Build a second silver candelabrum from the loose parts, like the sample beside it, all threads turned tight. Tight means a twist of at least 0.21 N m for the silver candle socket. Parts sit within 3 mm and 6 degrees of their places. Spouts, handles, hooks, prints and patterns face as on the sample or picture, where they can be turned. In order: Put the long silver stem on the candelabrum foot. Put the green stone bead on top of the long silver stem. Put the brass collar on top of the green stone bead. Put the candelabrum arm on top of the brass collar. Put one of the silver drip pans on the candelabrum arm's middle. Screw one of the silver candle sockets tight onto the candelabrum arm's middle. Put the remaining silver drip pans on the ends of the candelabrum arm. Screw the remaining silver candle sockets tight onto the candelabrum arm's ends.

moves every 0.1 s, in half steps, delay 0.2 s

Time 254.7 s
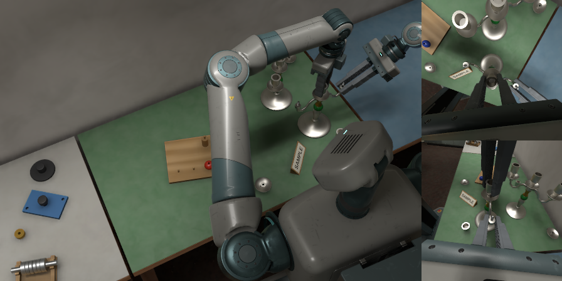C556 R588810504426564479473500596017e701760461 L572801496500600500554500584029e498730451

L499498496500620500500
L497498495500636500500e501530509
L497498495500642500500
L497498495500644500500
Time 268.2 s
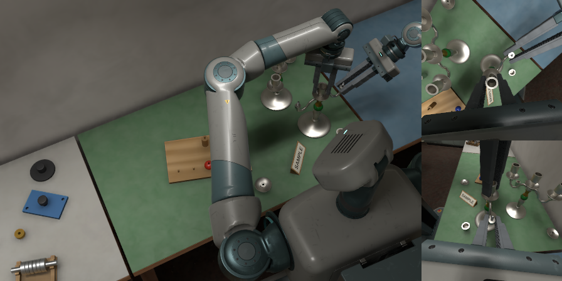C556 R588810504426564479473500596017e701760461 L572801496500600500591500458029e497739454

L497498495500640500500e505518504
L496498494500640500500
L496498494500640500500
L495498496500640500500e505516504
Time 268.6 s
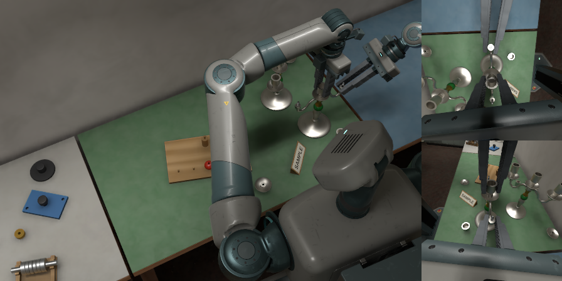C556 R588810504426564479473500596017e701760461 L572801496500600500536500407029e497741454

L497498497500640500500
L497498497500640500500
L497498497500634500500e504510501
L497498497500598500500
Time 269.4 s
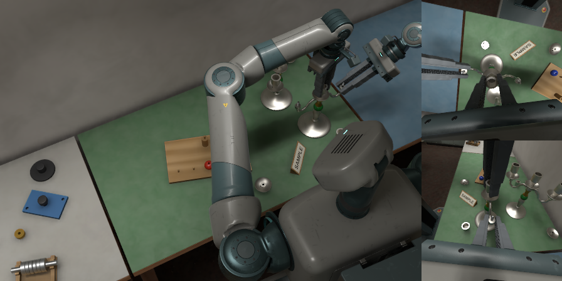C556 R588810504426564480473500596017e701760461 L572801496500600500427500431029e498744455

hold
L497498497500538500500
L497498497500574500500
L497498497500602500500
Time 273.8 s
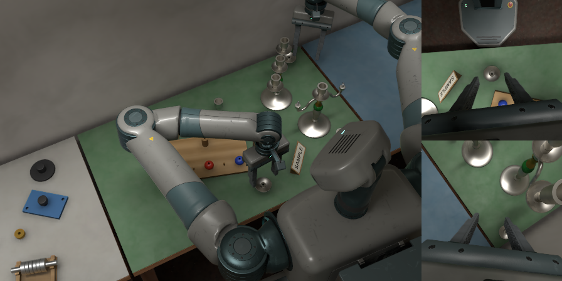C556 R567826557495598482403500523068e622754501 L525836439500600500415500448068e441762435

R449536569528460497500 L499502497500498500500
R458540557523468499500
R471544537517478499500
R485538518
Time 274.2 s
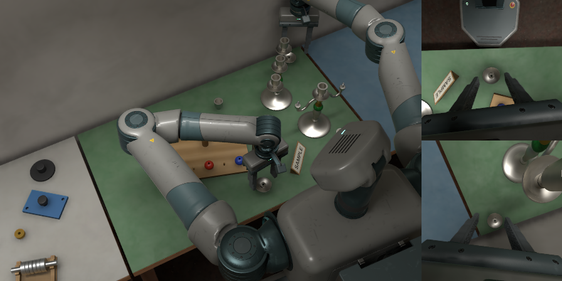C556 R559832568500600495400500501068e608757501 L525837438500600500416500446068e441763435

hold
R500510500
hold
hold
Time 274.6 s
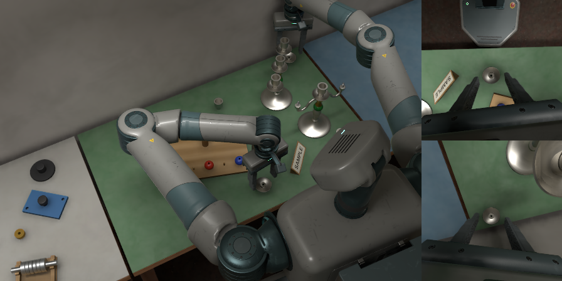C556 R557837571500600499400500496068e605760501 L525837438500600500416500446068e441763435

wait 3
R503496497 L501500498
R504496495 L503500499
hold
hold
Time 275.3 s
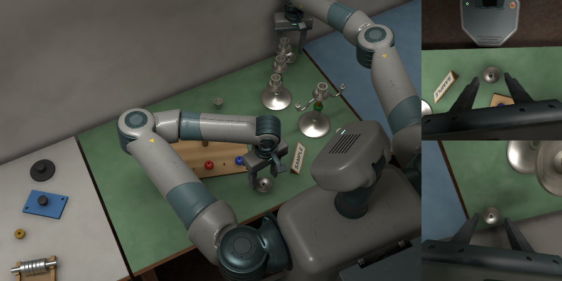C556 R557837571500600500400500496068e605760501 L525837439500600500416500446068e441763435

hold
hold
R501510496 L501512498
R501524496 L501524496
R501534496 L501534496
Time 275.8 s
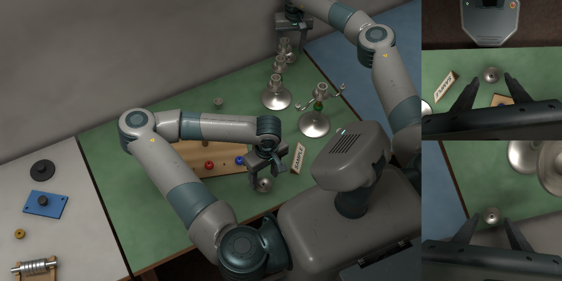C556 R557837571500600500400500496068e606760501 L525838439500600500416500446068e441763435

R501536496 L501534498
R501530496 L499528497
R501522496 L501522498
R499510496
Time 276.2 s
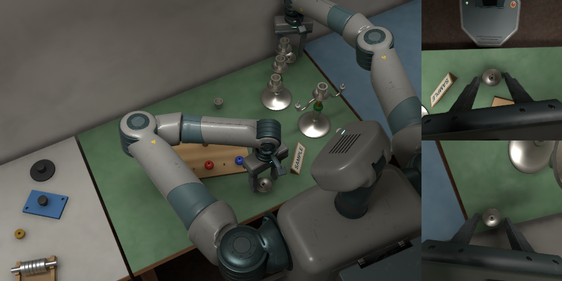C556 R557843571500600500400500496068e605764501 L525843438500600500416500446068e442767435

hold
hold
hold
R501498496502500501460 L499498497500500500460
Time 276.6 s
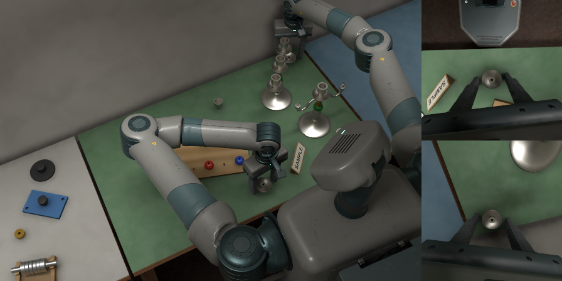C556 R557845571500600500400500496068e605765501 L525845438500600500416500446068e442769435

R501498496502500501460 L499498497500500500460
R501498496500500500460 L499498497500500500460
R501498496500500500490 L501498498500500500490
R501488496500500500490 L501492498500500500490
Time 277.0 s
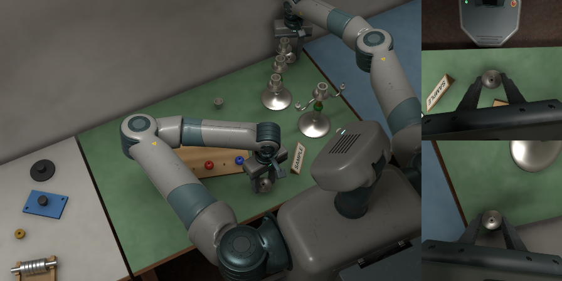C556 R557845571500600500400500496051e605765501 L525845438500600500416500446051e442769435

R502474494500500500490 L501478498500500500490
R515452488500498500500 L504454506500496500500
R538432475 L514428515500488500500
R565420458500494500500e607442502 L525408532500478500500
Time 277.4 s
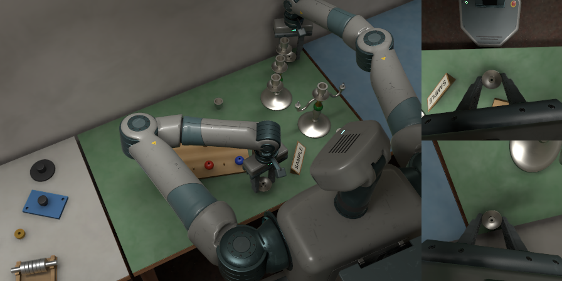C556 R558842571500600500400500496051e607763501 L525842439500600500416500446051e442767435

R585420440499492502500e636440497 L537400546500466500500
R596424422497492501500e646438486 L545398560500458500500
R594426409497492501500e644450479 L550400565500454500500e548428527
R582426399498492499500e634452471 L550402570500454500500e555424525
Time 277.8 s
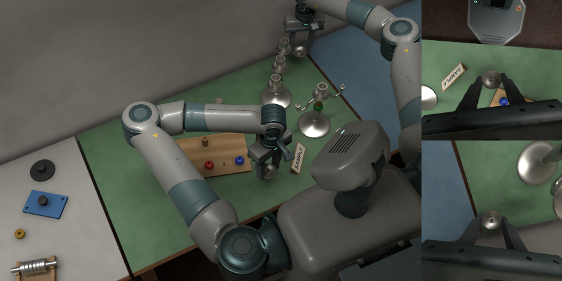C556 R569830563500600501400500492051e628753501 L530828446500600500425500433051e446756438

R572424391498490499500 L552406572500454500500e557432525
R558424382498490499500 L553410575500454500500
R548424377498490499500 L554414577502452501500
R536424373496490499500 L557420580502452501500
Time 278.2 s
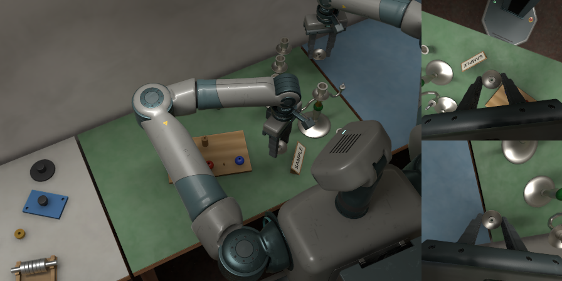C556 R581819547499600501401500487051e650745495 L539812457500600499445499416051e456744442

R527424370496490499500 L561426582502452501500
R520426370498492499500 L562432586503454499500
R517430375498492499500e551466467 L563440589503454499500
R514440389498494499500 L561452588503454499500
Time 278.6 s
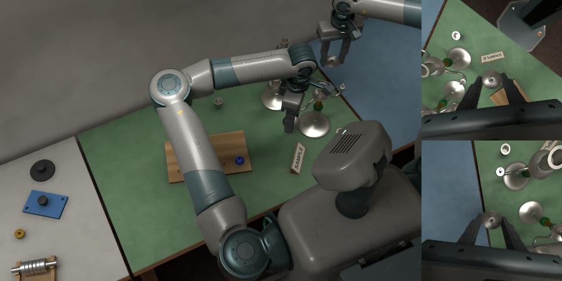C556 R586807527500600501402500482051e663740489 L549800471499600499469499405051e468736446

R510452413498494499500 L559470581502454501500
R507468441 L546492564502458501500e570494517
R503480467 L528516541502468501500e545500511
L512524521503478499500e519508506
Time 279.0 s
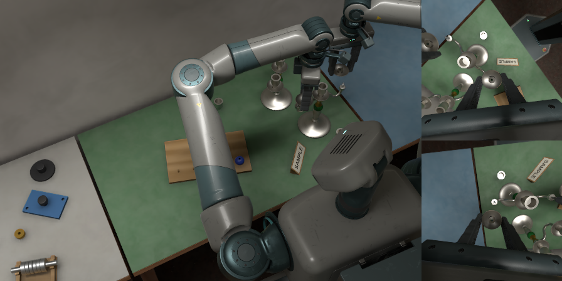C556 R589799512500600501402500479051e669735484 L558795484500600499494499400051e481733450

L503518505
hold
hold
hold
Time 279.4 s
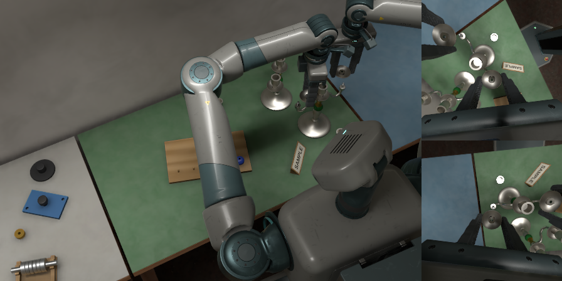C556 R589798511500600500402500479051e669735484 L560798487500600500504500400051e483733450

hold
L499498497
hold
R497498497
R494498498 L497498497
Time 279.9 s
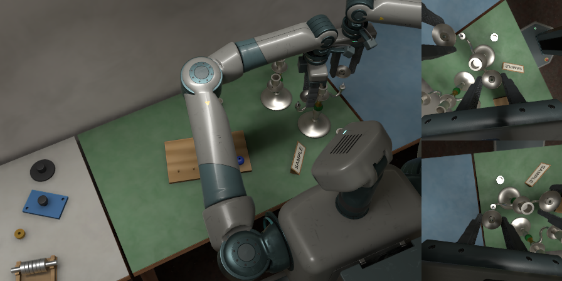C556 R589798511500600500402500479051e669735484 L560798487500600500504500400051e484734450

hold
hold
R499498497
hold
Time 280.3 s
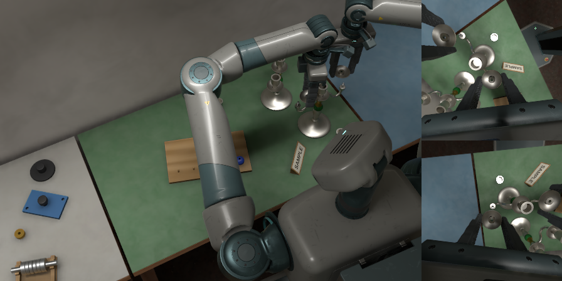C556 R588798511500600500402500479051e669735484 L560798487500600500504500400051e483734450

hold
R503498486 L489498496
R504500476 L478500497
R507502466 L468504496
R508504463 L465506497500498500500
R506506468 L470508496
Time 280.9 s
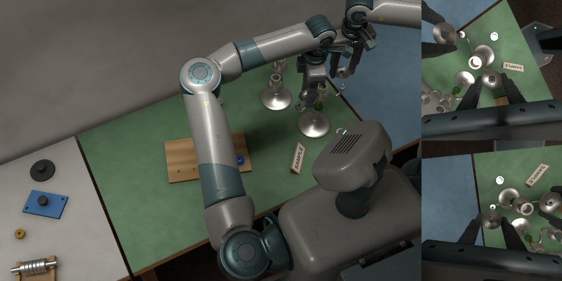C556 R589798509500600501402500479051e670735484 L558798487500600500504500400051e481734450

R506508477498500499500 L478508497
R503510484 L486510497
R501512492 L492510497
R499512496 L497512497
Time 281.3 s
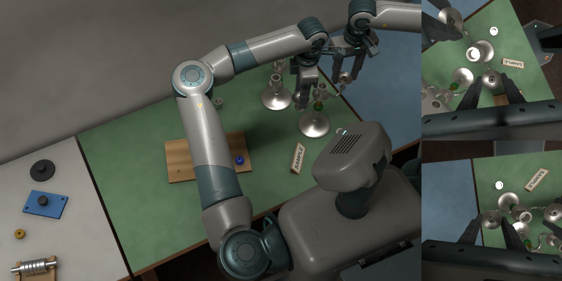C556 R590800505500600500402500479051e672736483 L554800487500600500504500400051e477735449

R499514496 L499514497
R499518496 L499520497
R499522496 L499524497
R499522497 L499522496
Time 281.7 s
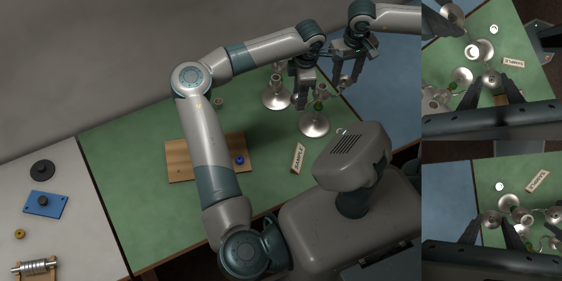C556 R590802504500600500402500479051e672738483 L553802487500600500505500400051e477737449

R499516497 L499516496
R499510497 L499508497
hold
hold
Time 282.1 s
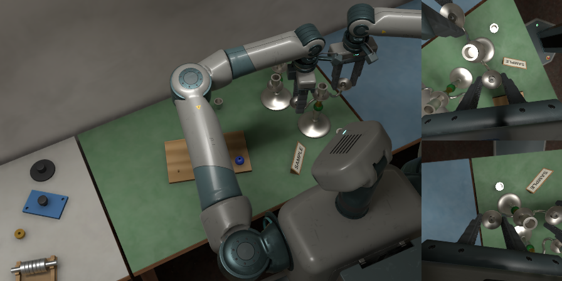C556 R590806504500600500402500479051e672739483 L553806487500600500504500400051e477739450

hold
R499498497500500500517 L499498497500500500516
hold
hold
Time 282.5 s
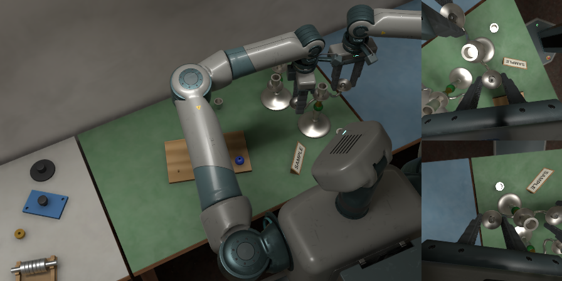C556 R590806504500600500402500479051e672739483 L553806487500600500505500400067e477739450

hold
hold
hold
hold
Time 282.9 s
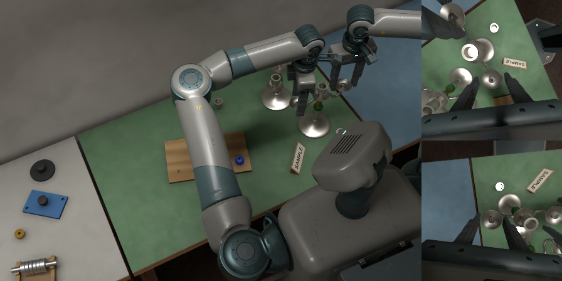C556 R590806504500600500402500479068e672739483 L553806487500600500505500400067e477739450

hold
R499490496 L499490496
R499476497e501488498 L499478496
R499450496e497474495 L495454496
R499420491e496462492 L487426496500496500500
R499408470 L463426492500486500500
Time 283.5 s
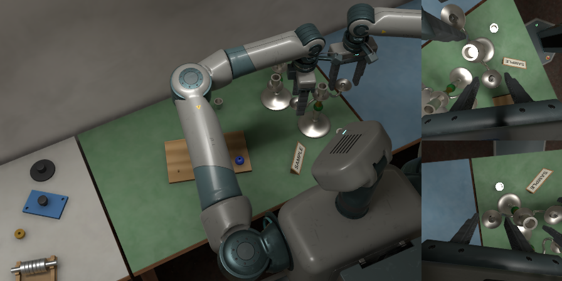C556 R590803504500600500402500479068e672738483 L553803487500600500504500400067e477737450

R499412439 L431450485500474500500
R500450411 L406488485500462500500e422486468
R500504399 L391520491500456500500e412506466
R501556403500500500477 L390540501500454500478
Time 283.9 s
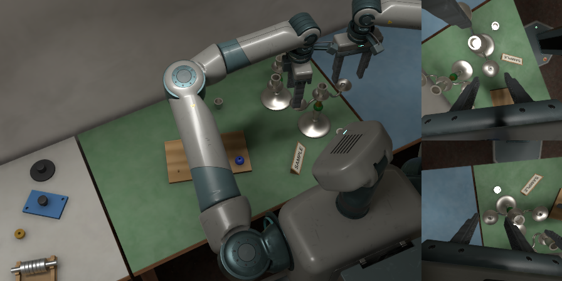C556 R590790497500600500402500479068e673732481 L545795486500600500516500401067e470732446

R502594418e509532503 L392550512500454500500
R501618439 L398552523500454500500
R501628460 L400554534500454500500
R499630477 L403554543500454500500
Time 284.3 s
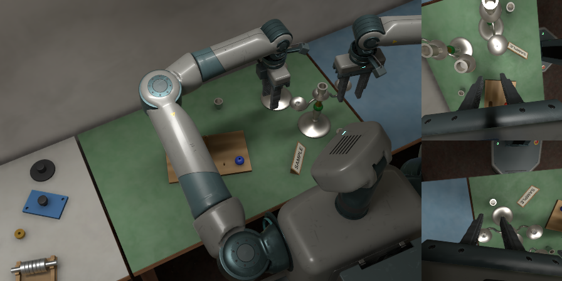C556 R590802484500600501402500479045e675735480 L528802488500600500541500409045e456736441

R500626487e492560516 L404556552499454502500
R500610494 L408554562499452502500
R499586496 L411554569502452501500
R499556496 L412554574502452501500e496536505
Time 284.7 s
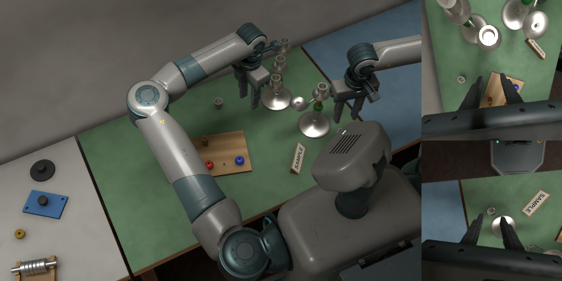C556 R590823481500600500402500479045e674745483 L512811496500600499563499422045e450742439

L413554576502454501500e505536510
L418556574502456501500e511538512
L427558568502460501500e518540516
L442558554502468501500
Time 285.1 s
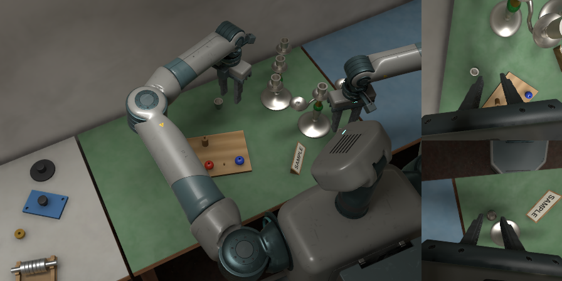C556 R590830481500600500402500479045e674748484 L499820509500600499581499441045e449748439

L461552533502480501500
L482538515
L492524504
L498508499
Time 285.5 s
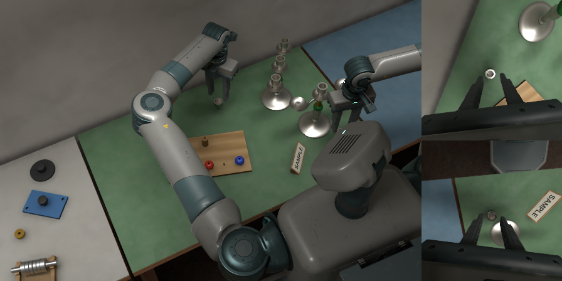C556 R590831481500600500402500479045e674749484 L491829516501600499588499453045e451753441

hold
hold
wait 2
R499518497 L499518497
R499538497 L501538498
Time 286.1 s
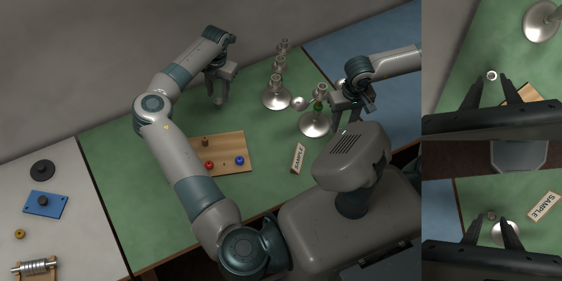C556 R590830481499600500402500479045e674749484 L491830516500600500588500453045e451754441

R499552497 L501554498
R499554497 L500556500
R501546498 L499546497
R499534496 L499534496
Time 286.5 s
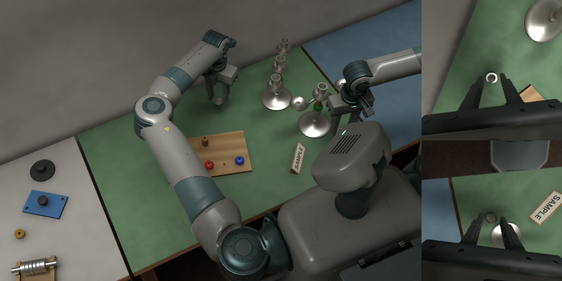C556 R590837481500600500402500479045e673752485 L491837517500600500589500453045e452759442

R499520497 L499520496
L499508497
hold
hold
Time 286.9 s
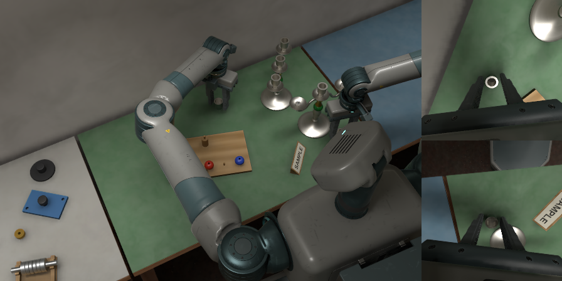C556 R590842481500600500402500479045e673755485 L491842516500600500588500453045e452761442

R499498496501500498460 L501498498500500500460
R499498496501500498460 L499498497500500500460
R499498497500500500460 L499498496500500500460
R499498497500500500500 L499498497500500500490
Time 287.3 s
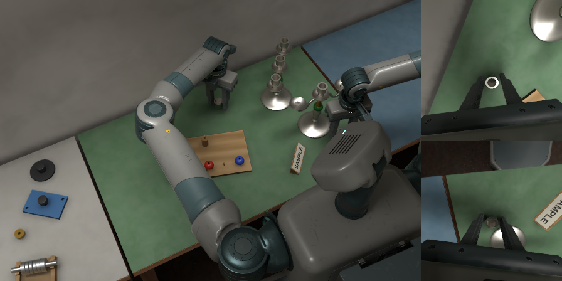C556 R590842481500600500402500479045e673755486 L491842517500600500588500453030e452762442

R499498497500500500463 L499498497500500500490
L499498497500500500490
R499496497 L499496496
R499482497e500488500 L499484496
R499464497e501476498 L502466494502498501500e501476503
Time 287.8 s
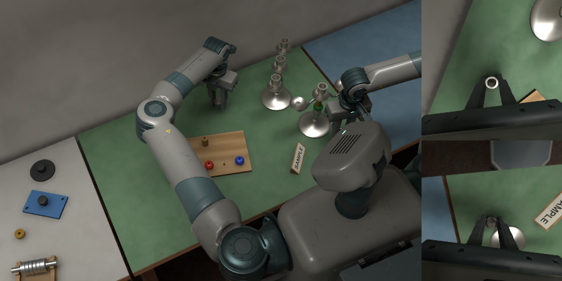C556 R590842481500600500402500479029e673755486 L491842517500600500588500453030e452762442

R499430497e506458494 L516442482502490501500
R499402497 L533422465500482500500
R499376497 L554414444500470500500
R501364498 L570414429500462500500
